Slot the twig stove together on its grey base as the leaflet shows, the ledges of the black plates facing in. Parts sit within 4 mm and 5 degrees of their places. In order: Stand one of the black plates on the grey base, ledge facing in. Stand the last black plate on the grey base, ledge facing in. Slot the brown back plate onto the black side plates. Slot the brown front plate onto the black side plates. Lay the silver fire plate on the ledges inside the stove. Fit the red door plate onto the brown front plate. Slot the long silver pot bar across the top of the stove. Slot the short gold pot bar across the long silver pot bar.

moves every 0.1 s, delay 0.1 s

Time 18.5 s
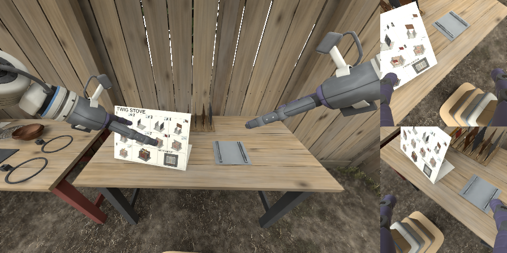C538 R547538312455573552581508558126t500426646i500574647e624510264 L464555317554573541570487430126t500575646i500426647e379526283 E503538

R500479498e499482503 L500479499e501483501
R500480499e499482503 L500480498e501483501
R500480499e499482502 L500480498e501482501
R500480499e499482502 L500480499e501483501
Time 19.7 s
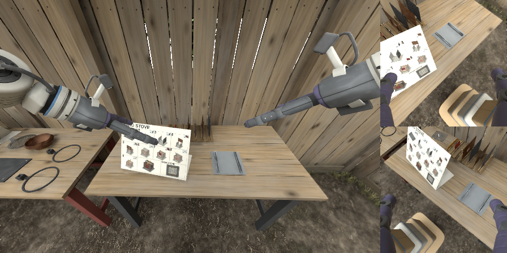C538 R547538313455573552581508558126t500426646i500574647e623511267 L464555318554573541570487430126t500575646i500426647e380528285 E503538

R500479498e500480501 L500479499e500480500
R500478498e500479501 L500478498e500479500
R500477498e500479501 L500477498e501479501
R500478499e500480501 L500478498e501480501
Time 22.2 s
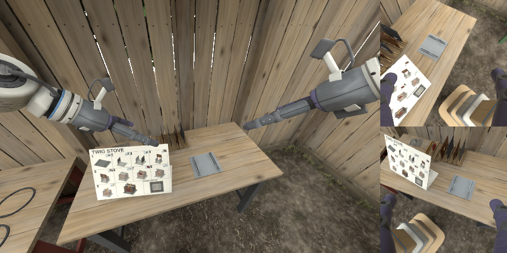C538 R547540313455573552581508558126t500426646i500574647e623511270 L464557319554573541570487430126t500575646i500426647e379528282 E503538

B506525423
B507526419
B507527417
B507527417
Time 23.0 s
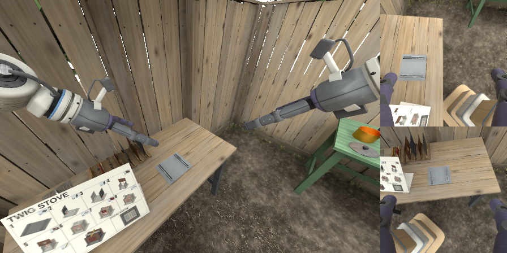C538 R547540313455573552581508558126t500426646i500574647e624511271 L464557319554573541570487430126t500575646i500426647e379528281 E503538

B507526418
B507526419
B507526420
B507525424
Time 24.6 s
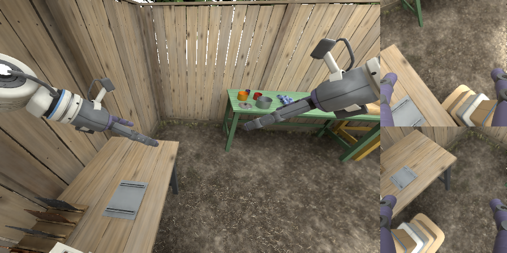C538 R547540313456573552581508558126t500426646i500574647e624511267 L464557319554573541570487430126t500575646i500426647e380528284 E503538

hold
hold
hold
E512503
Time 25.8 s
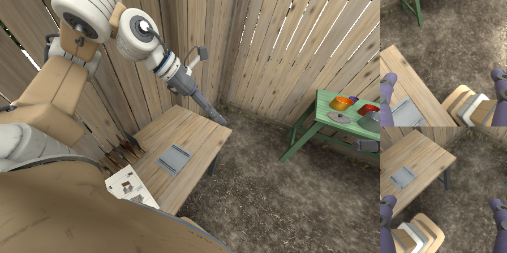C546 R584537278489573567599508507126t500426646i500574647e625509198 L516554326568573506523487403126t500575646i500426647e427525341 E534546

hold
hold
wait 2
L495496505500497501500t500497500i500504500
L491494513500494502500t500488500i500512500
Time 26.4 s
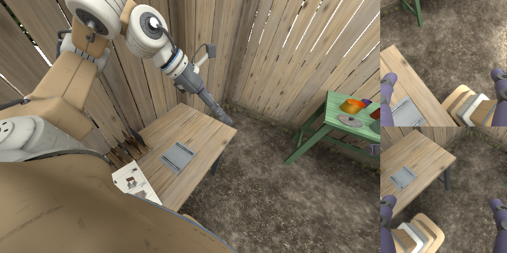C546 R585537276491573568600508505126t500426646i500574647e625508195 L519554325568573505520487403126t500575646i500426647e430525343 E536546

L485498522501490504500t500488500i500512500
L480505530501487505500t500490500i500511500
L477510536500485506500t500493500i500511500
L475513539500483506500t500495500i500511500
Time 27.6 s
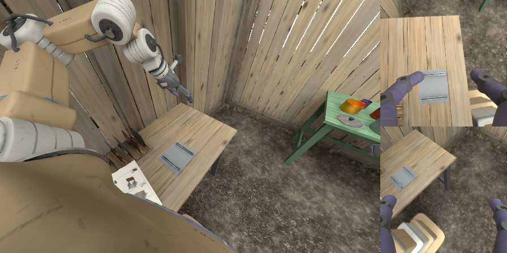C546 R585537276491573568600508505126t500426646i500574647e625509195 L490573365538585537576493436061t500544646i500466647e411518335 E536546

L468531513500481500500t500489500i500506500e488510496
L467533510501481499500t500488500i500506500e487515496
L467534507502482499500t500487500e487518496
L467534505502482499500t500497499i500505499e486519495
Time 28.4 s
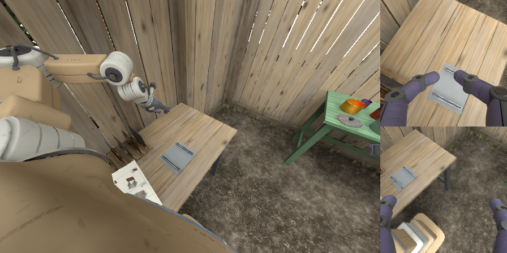C546 R585537276491573568600508505126t500426646i500574647e625509195 L463600375518583553598491482019t500522645i500487645e399531329 E536546

L464530499503482500500
L464529498503482500500
L463527498502482501500
L462526497502482501500
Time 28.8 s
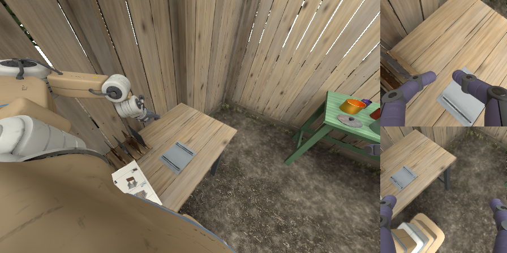C546 R585537276491573568600508505126t500426646i500574647e625509195 L446616375501580559599490511023t500521646i500481646e395537326 E536546

L462524496503482502500
L461523494503482502500
L461520493502482502500
L459519492501482503500e503508501
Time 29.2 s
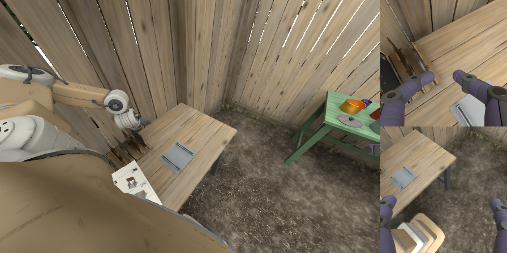C546 R586537276491573568600508505126t500426646i500574647e625509195 L429627374484578560593491536024t500521646i500480646e394540326 E536546

L459517492500482504500e504509503
L459517491500482504500
L460517491500482504500
L460517492500482504500
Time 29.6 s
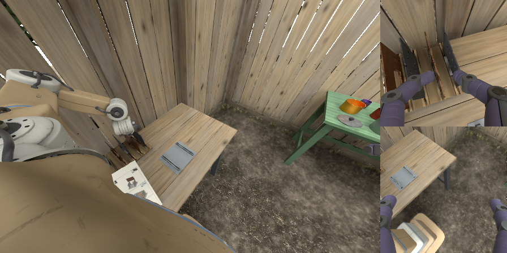C546 R586537276491573568600508505126t500426646i500574647e625509195 L411636371465577554580495560024t500521646i500480646e395543326 E536546

L462517492500484503500
L470515493499487503500
L479513495499491502500
L489511497500494501500
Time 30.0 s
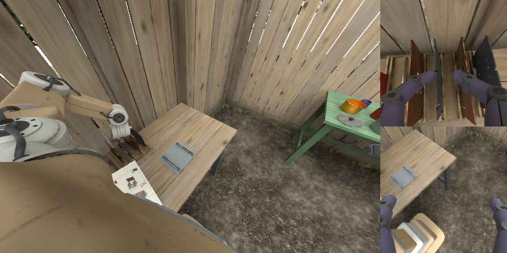C546 R586537276491573568600508505126t500426646i500574647e625509195 L395644368449575543564499577024t500521646i500480646e398546328 E536546

L495506497
hold
hold
hold
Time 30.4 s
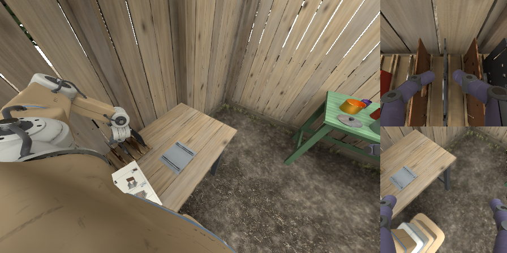C546 R586538276491573568600508505126t500426646i500574647e625509195 L391647367447574540560500580024t500521646i500480646e400548329 E536546

hold
hold
L501497498
hold
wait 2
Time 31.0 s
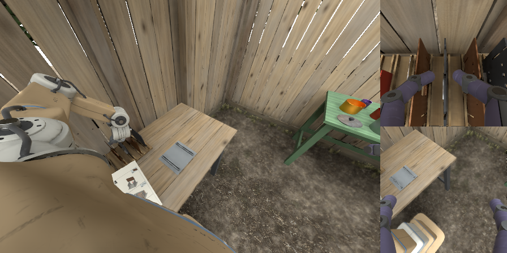C546 R586537276491573568600508505126t500426646i500574647e625509195 L392647367447574540560500580024t500521646i500480646e400548329 E536546

L500503501t500496500i500504500
L500510503499501501500
L500517502t500496500i500504500
L500521500t500496500i500505500
L500522498t500496500
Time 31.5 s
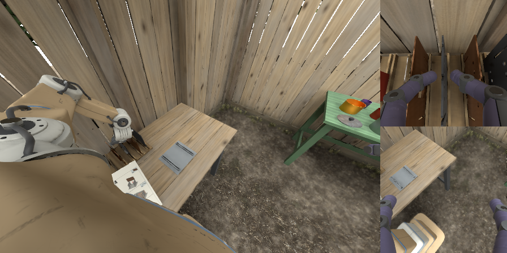C546 R586537276491573568600508505126t500426646i500574647e625509195 L392651369446574540560501580017t500517646i500484646e403550331 E536546

L500520498t500496500i500505500
L500514498t500496500i500505500
L500507498t500496500i500505500
Lt500496500i500505500
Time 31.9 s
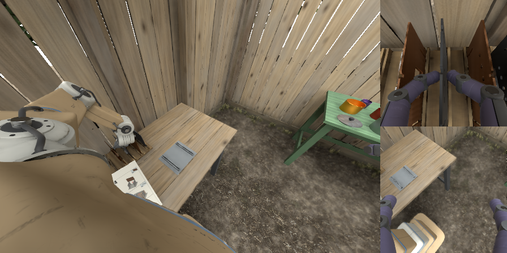C546 R585537276491573568600508505126t500426646i500574647e625509195 L391660368446574540561501580007t500512646i500489647e407556332 E536546

Lt500496500i500505500
Lt500500501i500501500
Lt500492496i500514493
Lt500482490i500527483
Lt500475484i500535475
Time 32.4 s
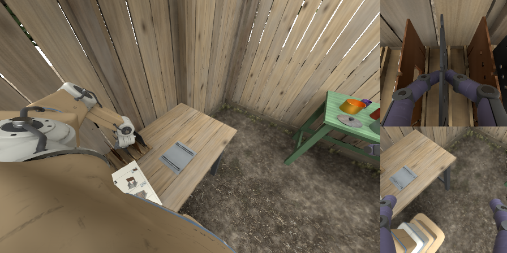C546 R585537276491573568600508505126t500426646i500574647e625509195 L391661368446574540561501580000t500509646i500493647e408556333 E536546

L501497499t500477485i500534476
L501489499t500477486
L501479498
L503469494
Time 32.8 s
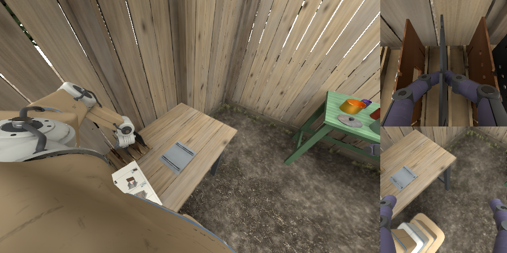C546 R586537276491573567600508505126t500426646i500574647e625509195 L392660368447574540561501580000t500507645i500494646e407555332 E536546

L507463488
L514472479
L519486472
L518495475
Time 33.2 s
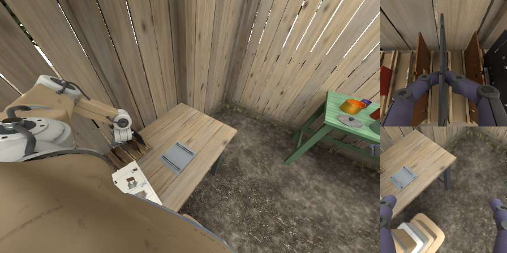C546 R586537276491573568600508505126t500426646i500574647e625509195 L394649365447574540561500579000t500507645i500494646e402549330 E536546

L513497482
L506498489
L502498495
hold
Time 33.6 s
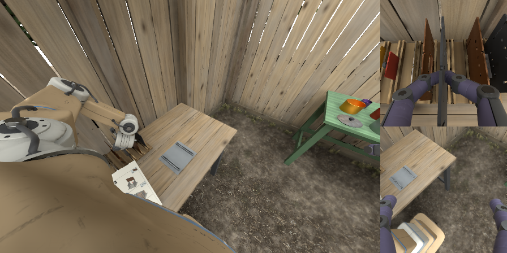C546 R586538276491573567600508505126t500426646i500574647e625509195 L400647356447574540561501579000t500507645i500494646e405552332 E536546

hold
hold
hold
B502500501
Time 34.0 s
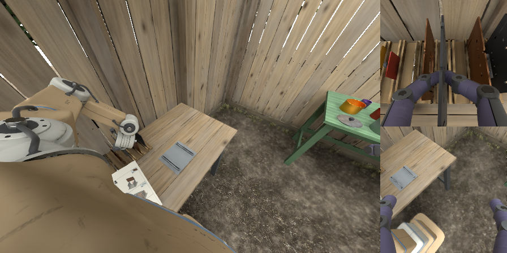C546 R586537276491573568600508505126t500426646i500574647e625509195 L400648356446574540561501580000t500507645i500494646e406552332 E536546

B508498506
B517496513
B525494519
B532493524
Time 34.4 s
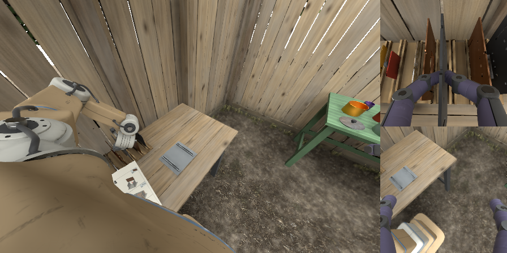C546 R586537276491573568600508505126t500426646i500574647e626509196 L401648357447574540561501580000t500507645i500494646e407552333 E536546

B537492528
B541491531
B542491533
B541492532
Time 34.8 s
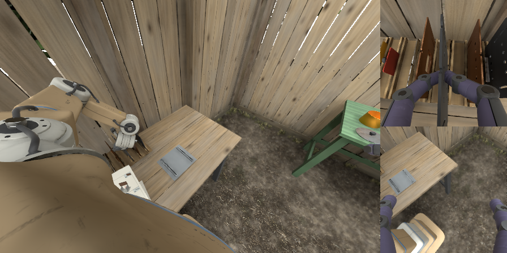C546 R586538276491573567600508505126t500426646i500574647e625509195 L400648357446574540561501580000t500507645i500494646e406552333 E536546

B537492528
B533493525
B527494521
B519496515
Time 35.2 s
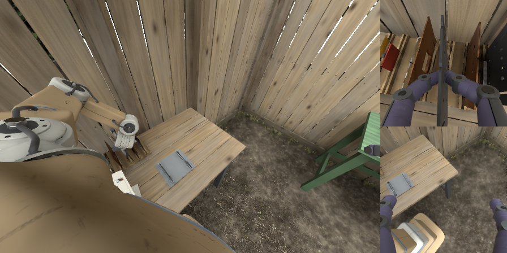C546 R585538275491573567600508505126t500426646i500574647e625508194 L400648356446574540561501580000t500507645i500494646e405552332 E536546

B510498507
hold
hold
hold
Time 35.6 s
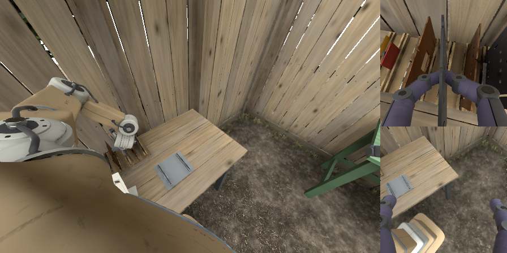C546 R585537275491573567600508505126t500426646i500574647e624508194 L400648355446574540561501580000t500507645i500494646e405552331 E536546

hold
hold
hold
hold
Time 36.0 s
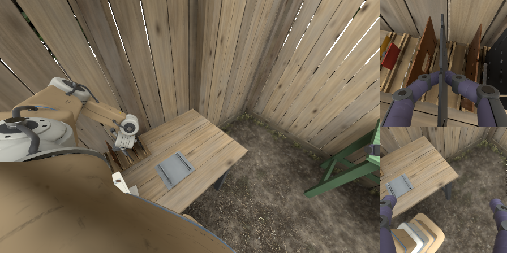C546 R586537276491573568600508505126t500426646i500574647e625509195 L400648356446574540561501580000t500507645i500494646e406552332 E536546

hold
hold
L501497498
L504496497500497500500
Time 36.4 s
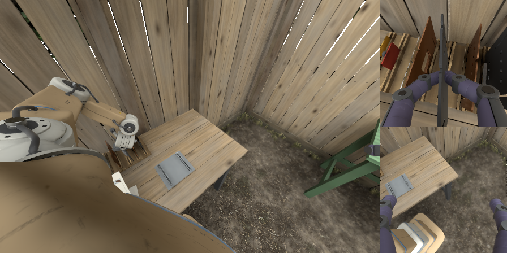C546 R585537276491573568600508505126t500426646i500574647e625509195 L400648356446574540561501580000t500507645i500494646e406552332 E536546

L508496495500493500500
L512497493500488500500
L515498490500485500500e534503516
L516499490500483501500e540497519
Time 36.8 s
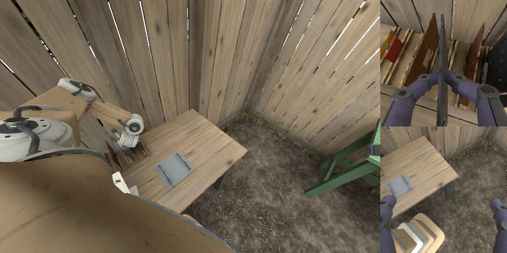C546 R586537276491573567600508505126t500426646i500574647e625509195 L402647355444575536555501584000t500507645i500494646e411554335 E536546

L517498491500482501500e540496516
L517499490500481501500e534499511
L518500489500481500500e530500508
L518500489500481500500e526503505
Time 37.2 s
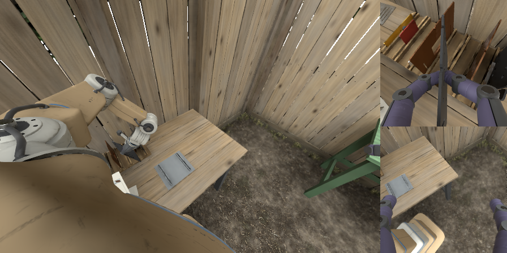C546 R585538276491573568600508505126t500426646i500574647e625509195 L409648350436574519529501596000t500507645i500494646e426553341 E536546

L517500489500482500500e522504503
L517500489500482500500e521505502
L517501490500482500500e521503502
L517500490500482500500e518504501
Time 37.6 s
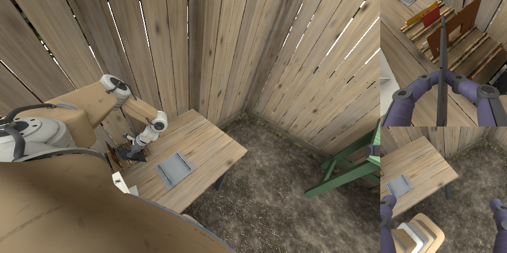C546 R585538276491573568600508505126t500426646i500574647e625508195 L416649346433574503505501600000t500507645i500494646e435555342 E536546

L517499490500482500500e518503501
L516499490500482500500e515502500
L516498491500481500500e515501500
L516496491500482500500e516499501
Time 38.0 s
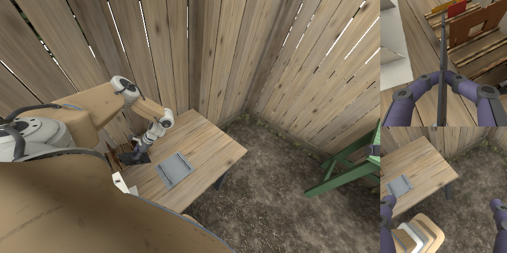C546 R585537276491573568600508505126t500426646i500574647e625508195 L424650341435574482475501597000t500507645i500494646e442556343 E536546

L516495491500482500500e515497501
L515494492500482500500e511497500
L515492492500482499500e509496502
L514491492500481500500e507495501
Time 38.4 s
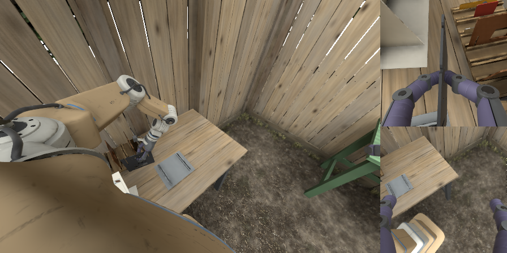C546 R585537275491573568600508505126t500426646i500574647e625508195 L431650338442574465449501586000t500507645i500494646e447555343 E536546

L514490493500481500500e504496501
L513488493500482500500e501494501
L513486493500482500500e498492501
L513483494500481500500e496491502
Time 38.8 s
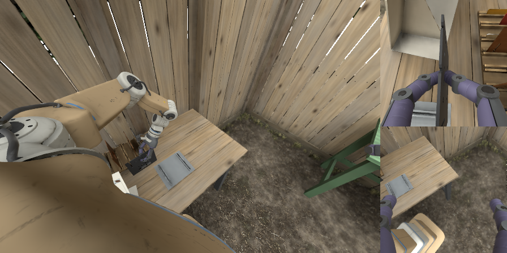C546 R585537275491573568600508505126t500426646i500574647e625508195 L437646335454574451428501569000t500507645i500494646e447552343 E536546

L512482494500481499500e492489503
L512480495500482499500e490486503
L511478495500482500500e489484503
L511476496499481500500e488483501
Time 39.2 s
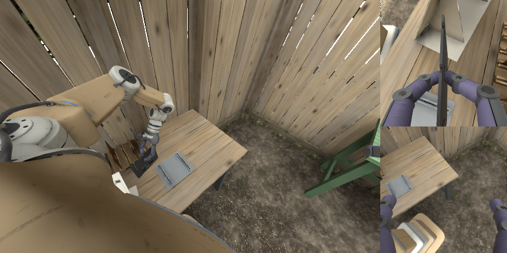C546 R585538275491573568600508505126t500426646i500574647e625509195 L443640333470575441412502547000t500507645i500494646e443548344 E536546

L511476496499481499500
L510478496500482500500
L509481497500482500500
L509485497500482500500e482491498
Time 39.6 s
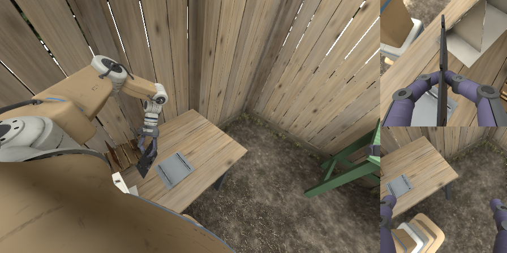C546 R585538275491573568600508505126t500426646i500574647e625508195 L448631331487574434402502521000t500507645i500494646e434541344 E536546

L510488497499482500500e484494497
L509491497499482499500e481497495
L508495498500482499500
L508500498500482500500
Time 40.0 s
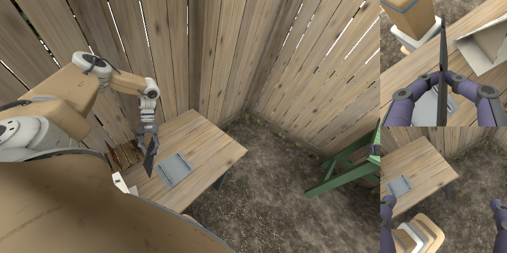C546 R585537276491573568600508505126t500426646i500574647e625508195 L452627331503574433400502498000t500507645i500494646e425538342 E536546

L507505498500481500500
L506510499500481499500
L506515500501481499500
L506521501501481500500
